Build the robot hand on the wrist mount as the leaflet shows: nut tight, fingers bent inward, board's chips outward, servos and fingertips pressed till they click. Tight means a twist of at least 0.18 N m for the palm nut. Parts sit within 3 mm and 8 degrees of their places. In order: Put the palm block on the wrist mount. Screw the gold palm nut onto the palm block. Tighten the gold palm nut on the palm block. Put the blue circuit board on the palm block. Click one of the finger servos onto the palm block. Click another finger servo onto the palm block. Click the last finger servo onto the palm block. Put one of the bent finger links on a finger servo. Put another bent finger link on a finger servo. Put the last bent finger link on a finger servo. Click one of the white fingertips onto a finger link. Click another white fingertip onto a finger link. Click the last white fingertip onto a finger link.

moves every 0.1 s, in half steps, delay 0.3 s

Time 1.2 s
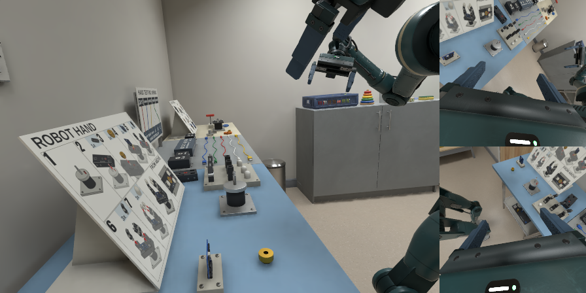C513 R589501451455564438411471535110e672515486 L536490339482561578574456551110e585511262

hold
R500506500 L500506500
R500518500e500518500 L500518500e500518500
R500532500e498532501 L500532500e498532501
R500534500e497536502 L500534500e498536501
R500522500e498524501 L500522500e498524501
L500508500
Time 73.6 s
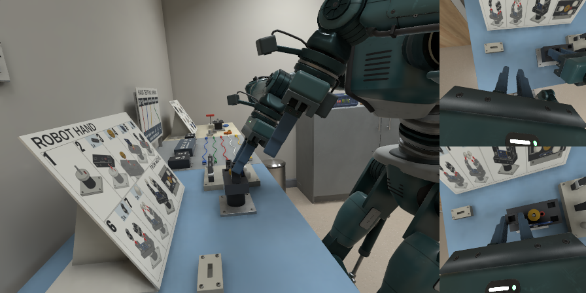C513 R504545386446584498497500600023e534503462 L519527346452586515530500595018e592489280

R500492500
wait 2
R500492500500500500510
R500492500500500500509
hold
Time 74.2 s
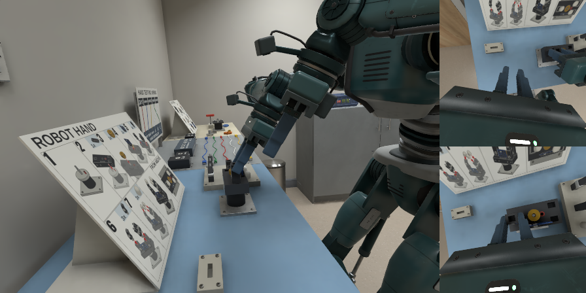C513 R504545386446584498497500600023e534503462 L519527346452587515530500595018e592489280

R500504500500500497500
R500496500
R500482500
R501466502
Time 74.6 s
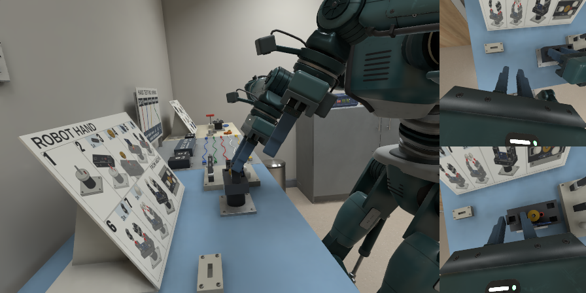C513 R504544386446584498497500600032e534503462 L519527346452586515530500595018e592489280

R501450504
R499444523502500499510
R500448547
R499466574500500497500
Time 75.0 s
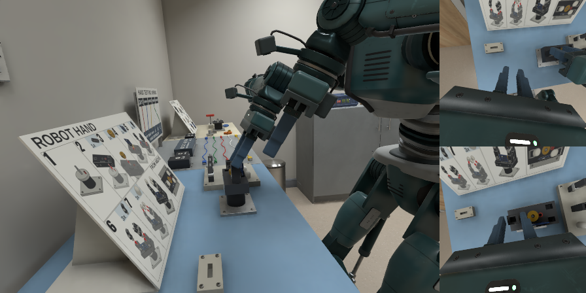C513 R504540386447585498497500600032e533501462 L519527346452587515530500595018e592489280

R500488599
R501512610500500497500
R501528610500500497500
R500538609
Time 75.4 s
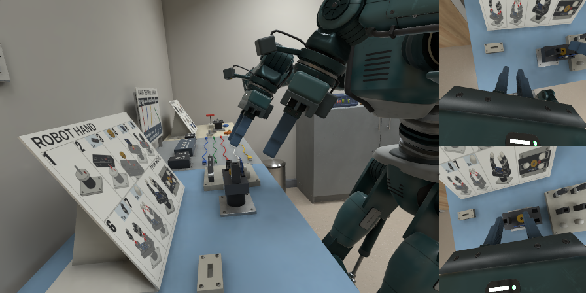C513 R504530396447585498497500600042e532496471 L519527346452586515530500595018e592489280

R500544606500500497500
R502548605
R500552603500500497500
R499554594502500496500
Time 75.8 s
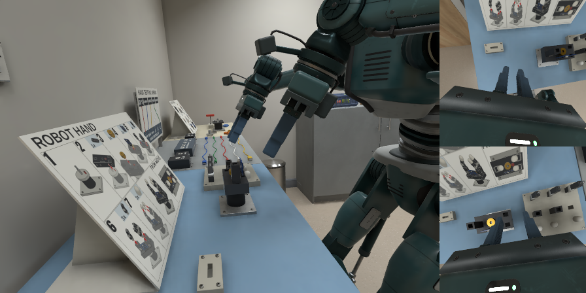C513 R504535422449586498497500600042e540500500 L519527346452586515530500595018e592489280

R499554584
R498548566
R498536541
R497522520499500498500
